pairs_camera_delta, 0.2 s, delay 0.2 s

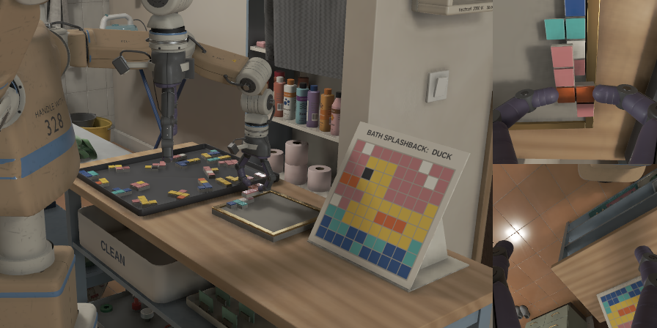R -124 -40 1158, -1 95 32, -4 -32 95, 126, tips 0 -74 146, 0 74 147. L 21 66 1833, -3 95 31, -67 -25 70, 32, tips 0 26 130, 0 -24 131. Base. Camera 688, 1 -95 -32

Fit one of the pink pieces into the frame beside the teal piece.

R: position x=+0 y=+0 z=+0 rotation rx=+0.0 ry=+0.0 rz=+0.1 index index_x=+0 index_y=+0 index_z=+0 | L: position x=+1 y=+5 z=+2 rotation rx=+0.0 ry=+0.2 rz=-0.5 grip=-15 thumb thumb_x=+0 thumb_y=-6 thumb_z=-2 index index_x=+0 index_y=+9 index_z=-3 | base forward=+0 left=+0 turn_left=+0.0
